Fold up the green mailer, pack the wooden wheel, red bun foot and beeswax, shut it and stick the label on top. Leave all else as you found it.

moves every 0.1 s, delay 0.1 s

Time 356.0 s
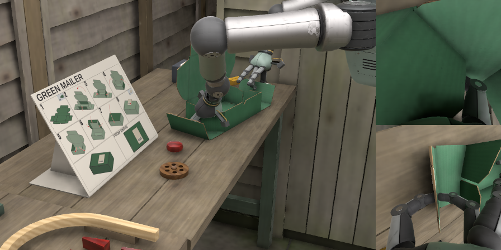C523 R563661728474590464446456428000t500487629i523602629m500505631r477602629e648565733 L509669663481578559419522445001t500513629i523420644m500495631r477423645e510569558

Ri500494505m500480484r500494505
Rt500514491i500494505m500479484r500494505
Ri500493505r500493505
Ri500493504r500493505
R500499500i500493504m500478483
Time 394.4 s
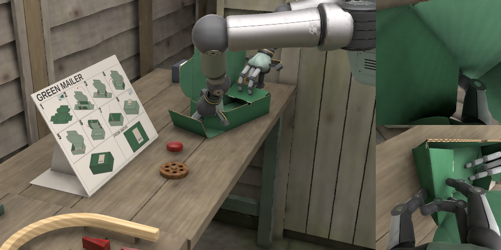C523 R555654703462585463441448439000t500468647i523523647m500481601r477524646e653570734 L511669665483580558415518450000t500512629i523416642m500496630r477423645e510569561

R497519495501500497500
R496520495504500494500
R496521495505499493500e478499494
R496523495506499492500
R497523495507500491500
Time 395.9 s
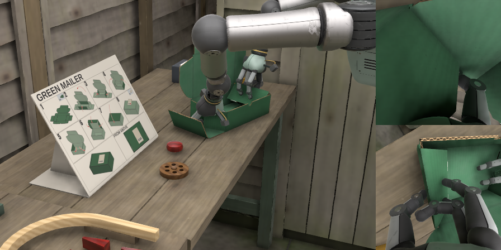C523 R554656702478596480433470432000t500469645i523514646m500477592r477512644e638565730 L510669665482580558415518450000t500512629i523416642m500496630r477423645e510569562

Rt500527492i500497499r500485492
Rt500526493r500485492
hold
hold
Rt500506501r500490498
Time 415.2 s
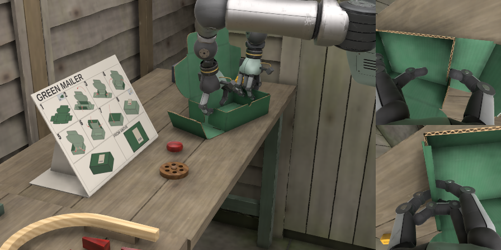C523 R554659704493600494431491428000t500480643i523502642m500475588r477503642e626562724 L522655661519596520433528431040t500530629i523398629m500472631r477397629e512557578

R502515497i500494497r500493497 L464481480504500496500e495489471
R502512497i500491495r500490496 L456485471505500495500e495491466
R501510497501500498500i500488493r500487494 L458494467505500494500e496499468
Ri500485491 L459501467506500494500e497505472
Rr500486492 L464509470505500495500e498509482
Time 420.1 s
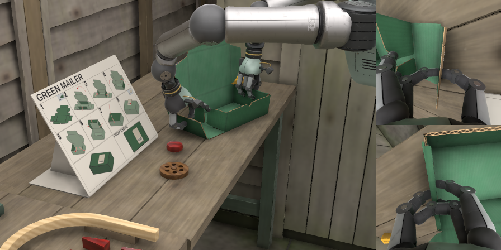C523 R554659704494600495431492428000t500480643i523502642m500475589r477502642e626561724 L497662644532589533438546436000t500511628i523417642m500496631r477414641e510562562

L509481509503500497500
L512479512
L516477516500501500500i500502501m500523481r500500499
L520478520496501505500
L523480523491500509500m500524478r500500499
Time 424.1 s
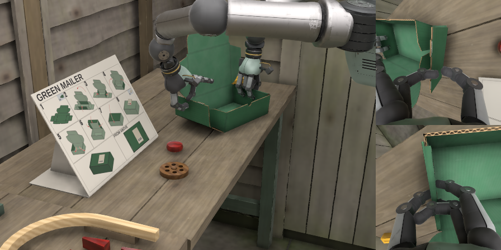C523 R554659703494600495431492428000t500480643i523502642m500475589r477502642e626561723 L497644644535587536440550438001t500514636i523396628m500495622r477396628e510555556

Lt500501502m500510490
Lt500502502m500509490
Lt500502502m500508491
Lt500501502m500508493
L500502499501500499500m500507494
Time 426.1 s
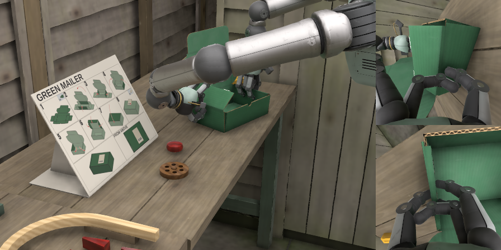C523 R554659703494600495431492428000t500480643i523502642m500475589r477502642e626561723 L512651660565536567475593475000t500522635i523397628m500521598r477396628e513585556

hold
hold
hold
hold
Li500505505r500505504
Li500516512r500515511
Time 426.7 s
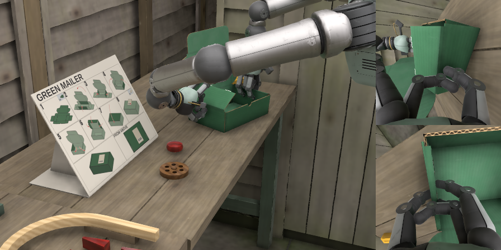C523 R554659703494600495431492428000t500480643i523502642m500475589r477502642e626561723 L512651659565536567475593474000t500519638i523397628m500521598r477397628e513585556

Li500516512r500516512
Li500515510r500517511
Li500518509r500518509
Li500518509r500518509
Li500518508r500518507
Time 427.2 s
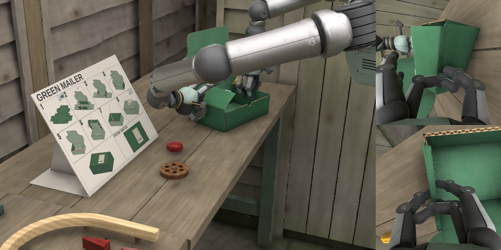C523 R554659703494600495431492428000t500480643i523502642m500475589r477502642e626561723 L512651659565536567475593474000t500519638i523420644m500521598r477421644e513585556

Li500519506r500519506
Li500519505r500519505
Li500519504r500519504
Li500519503r500519502
Li500516501r500517501
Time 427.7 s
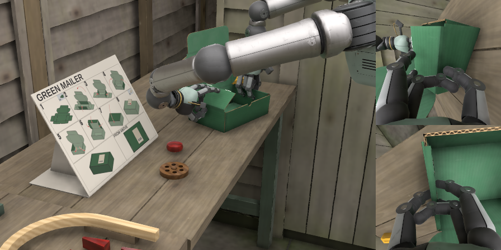C523 R554659703494600495431492428000t500480643i523502642m500475589r477502642e626561723 L512651659565536567475593474000t500519638i523448653m500521598r477448653e513585556

Li500493497r500493497
Li500504499r500507499
Li500510499r500511499
Li500515500r500516499
Lt500500501i500512499r500512498
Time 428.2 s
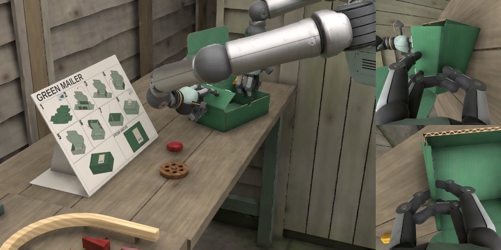C523 R554659703494600495431492428000t500480643i523502642m500475589r477502642e626561723 L512651659565536567475593475000t500518637i523461653m500521598r477463652e513585556

Li500508498r500508498
Li500506498r500507497
Lt500500501i500506498r500507497
Li500505497r500506497
Li500505497
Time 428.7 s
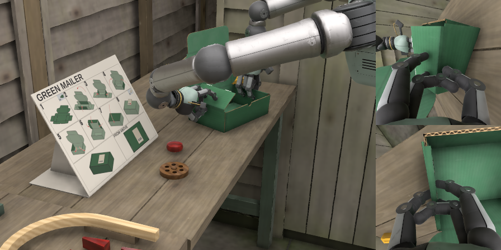C523 R554659703494600495431492428000t500480643i523502642m500475589r477502642e626561723 L512651659565536567475593475000t500517638i523473650m500521598r477476648e513585556

Li500505497
hold
hold
L503500503493500507500
L504500505486499514500e494474501
L505499506483499517500r500501500
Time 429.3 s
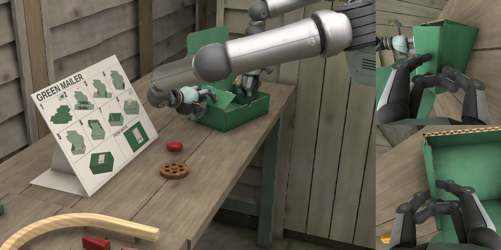C523 R554659703494600495431492428000t500480643i523502642m500475589r477502642e626561723 L513652659564541565471591471000t500517638i523478647m500521598r477478647e513583556

L506500506482500517500
L506501507481500517500i500501500r500501500
L506501506482500516500r500501500
L505501504489501511500
Li500501501r500501500
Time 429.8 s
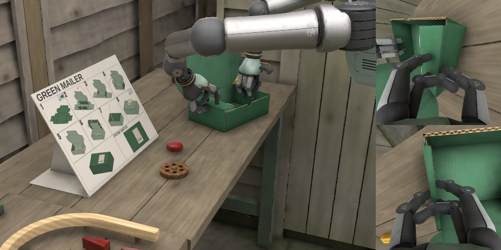C523 R554659703494600495431492428000t500480643i523502642m500475589r477502642e626561723 L514652661544577546447564444000t500518638i523479646m500521598r477479647e510568562

Li500500501
hold
hold
L500502500
L499503499
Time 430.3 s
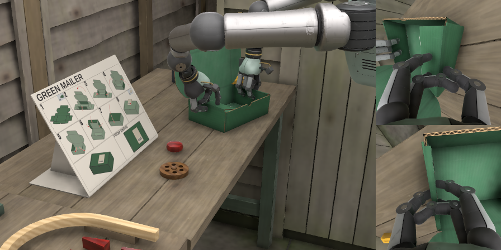C523 R554659703494600495431492428000t500480643i523502642m500475589r477502642e626561723 L514652662542580543444560443000t500518639i523479647m500521598r477479646e510566563

L500507499498499501500i500500499r500499500
L501510501497499502500
L502512502497500502500i500501498
L502513502498500502500r500501500
L502509501i500503499r500503500
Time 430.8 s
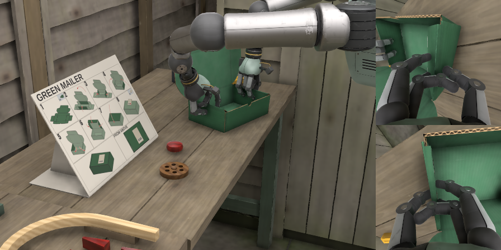C523 R554659703494600495431492428000t500480643i523502642m500475589r477502642e626561723 L514656662539582541443557441000t500518639i523478646m500521598r477477647e510567565

Lr500504500
hold
Li500501502r500502499
Li500501503m500501499
L502504501i500502502
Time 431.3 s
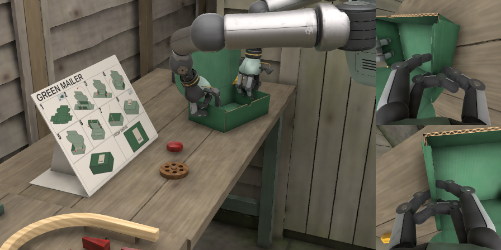C523 R554659703494600495431492428000t500480643i523502642m500475589r477502642e626561723 L514657662539583541443556441000t500517638i523478647m500522598r477478647e510568565

L504508503i500503501r500502499
L505512504i500504499r500503499
L507515506i500504497m500499502
L508518507
L508518506i500499498m500498506r500500501
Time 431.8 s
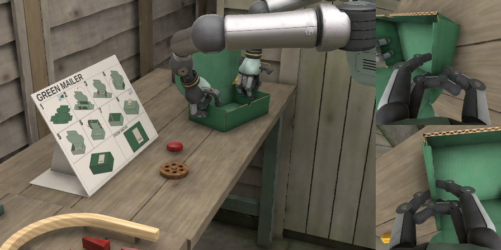C523 R554658703494600495431492428000t500480643i523502642m500475589r477502642e625562723 L514658662538582542443557441000t500517638i523479647m500523593r477479646e510568566

L508518506i500499498m500497509r500499502
Lm500496510
Li500502499m500495511r500502501
Li500504500r500504500
Li500507500r500507498
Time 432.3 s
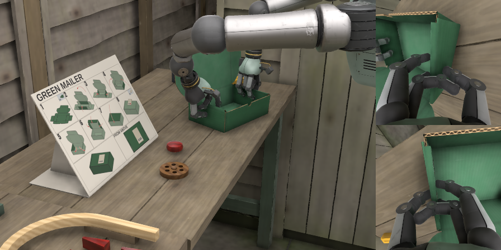C523 R554659703494600495431492428000t500480644i523502642m500475589r477502642e625562723 L514658662538582542443557441000t500517637i523477646m500521595r477477648e511569566

hold
Li500508501m500503502r500511499
Li500512499m500504501r500515496
Li500512498m500505500r500516494
Li500512497m500503502r500517493
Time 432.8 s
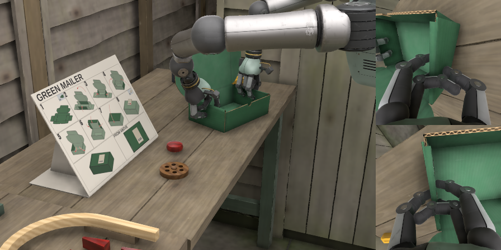C523 R554659703494600495431492428000t500480644i523502642m500475589r477502642e626562723 L514659662538583542443556441000t500517637i523486647m500523594r477486647e511569566

Li500509497m500501506r500516492
Li500508498m500497510r500515493
Li500506498m500494512r500515493
hold
hold
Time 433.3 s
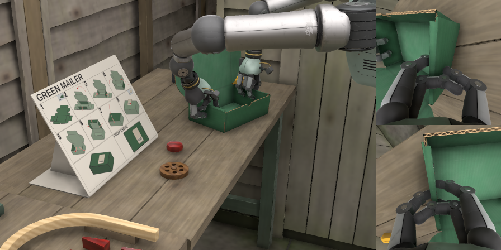C523 R554659703494600495431492428000t500480644i523502642m500475589r477502642e626562723 L514659662538583541443556440000t500518637i523494645m500526594r477494644e511569567

hold
L508513505495501504500
L508512504490501508500
L507510504488500510500m500494505r500505498e502489526
L507509504487500511500m500493505r500508497
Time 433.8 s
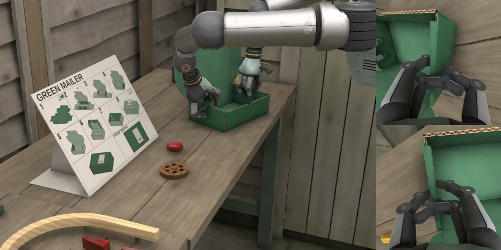C523 R554659703494600495431492428000t500480644i523502642m500475589r477502642e626562723 L514659662532588535438547437000t500518638i523494645m500527592r477495644e511567570

L507507503486500512500r500510496
L506505503486500512500m500495511r500513495
L505505502490500508500r500513494
Lr500514493
hold
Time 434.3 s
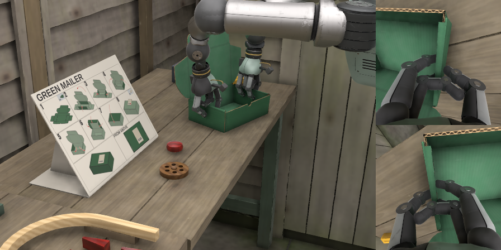C523 R554659703494600495431492428000t500480644i523502642m500475589r477502642e626561723 L514659663516597517432524430000t500519639i523495645m500526587r477496644e513560581

hold
R502503498t500508498i500498499m500501507r500498499 L503510501497500502500
R502494498t500501500i500499500m500501501r500499500 L503514501496500504500
R502485497t500499500i500499500m500501500r500499500 L502517500495500505500r500501499
R500477498i500499499m500501499e500481500 L502519499494499505500m500495513r500502497
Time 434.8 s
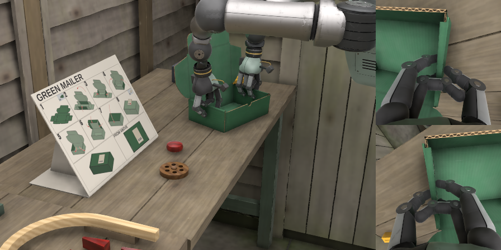C523 R555657703495600495431493428000t500479644i523503642m500476591r477503643e626561723 L515659663513598515431520430000t500519639i523495644m500526585r477496644e514559583

R499472500t500500499e497472496 L501520497492499505500
R499470501501500498500i500505502m500502503r500505502e496469494 L501521497492500505500r500505496
R502470504502500498500t500507491i500544511m500512522r500544510e498471494 L501521497494500503500t500499501m500495513r500509494
R503470506502500498500t500507488i500570505m500520530r500569504e502473496 Lr500513493
R507474508502500497500t500504489i500573495m500523526r500570496e503476496
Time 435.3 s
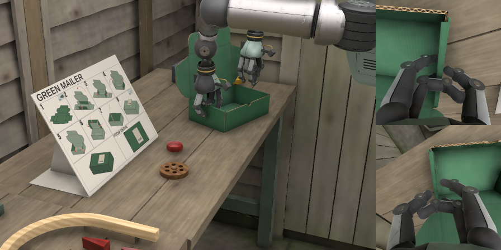C523 R556641703496600497431496428000t500481641i523524651m500482602r477524651e626547722 L514660662505600507431508429000t500520639i523493645m500526584r477493643e516558590

R508478509502500497500t500498492i500554485m500525520r500556484e503476495
R504487506502500498500t500494494i500528487m500525513r500527489e500484495
Rt500492496i500521486m500523509r500520487
Rt500490497i500514490m500519504r500514489
Rt500489500i500511492m500516502
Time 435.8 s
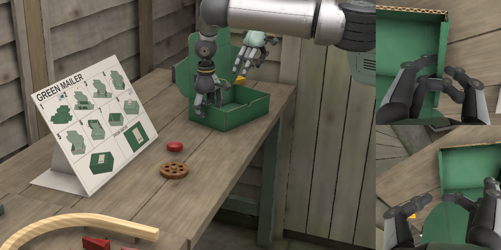C523 R558633706500600500430500428021t500479629i523595636m500517629r477593637e627537720 L514660662505600507430509429000t500521640i523493645m500525583r477494643e516558590

Rt500488504m500514504
Rt500486509m500513508r500503498
R500501501
R499501502i500501499r500501499
R499501502m500502502
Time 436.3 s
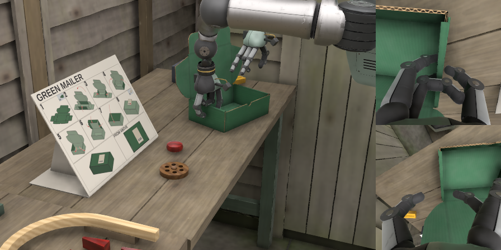C523 R559633706500600500430500428057t500462636i523602630m500537638r477602629e627537720 L514660662505600507430509429000t500521640i523493645m500525583r477494643e516558590

hold
hold
hold
L501515498
L501509499
L501506499m500496513r500505499
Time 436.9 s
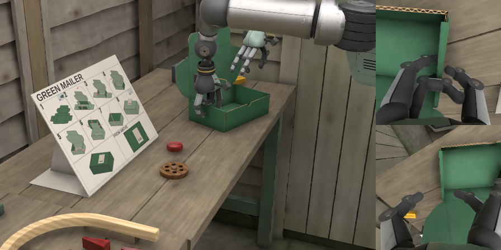C523 R558633707500600500430500428060t500460637i523603629m500538639r477602629e627538720 L514660662505600507430508429000t500521640i523493645m500525583r477494643e516558590

L500503500r500508499
L497502503r500510498
L494503508m500496512r500511497
L488504514m500496512r500514494
L483504520500500501500t500498500m500496512r500515492
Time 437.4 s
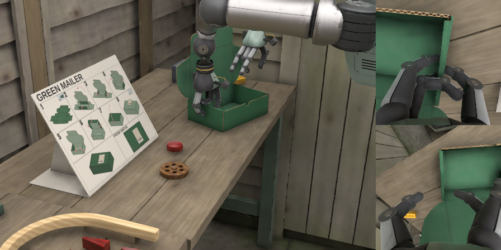C523 R558633707500600500430500428060t500460637i523603629m500538639r477602629e627537720 L513659664505600505430508429000t500519640i523495645m500523587r477495645e517558593

L479505525
L477505527500500500500i500503499m500498510r500502497
L477505526m500495512r500500497
L479506524i500504498r500499497
L485506518m500495513r500502497e532519539
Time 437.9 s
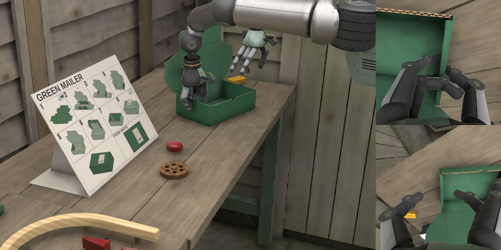C523 R558633707500600500430500428060t500460637i523603629m500538639r477602629e627537720 L502659677505600505430507429000t500520641i523496644m500524589r477495644e526561609

L491505513r500506496e528517529
L496505507r500510495
L499505502500501500500
hold
Lm500498509r500504500
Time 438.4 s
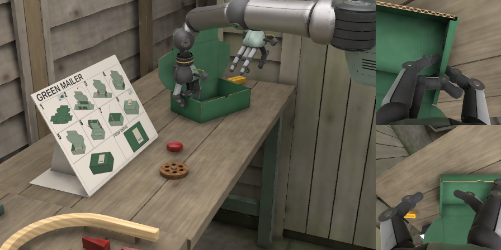C523 R558633707500600500430500428060t500460637i523603629m500538639r477602629e627537720 L496659684505600505430507429000t500519641i523497644m500523590r477494643e537566621

Lt500498499i500503499m500498507r500502500
L502503497t500499500i500501500m500499503
L502500497t500500501i500500499m500499501r500500499
L502492498t500500502i500500499m500498501
L502482498t500501502i500501500r500501499
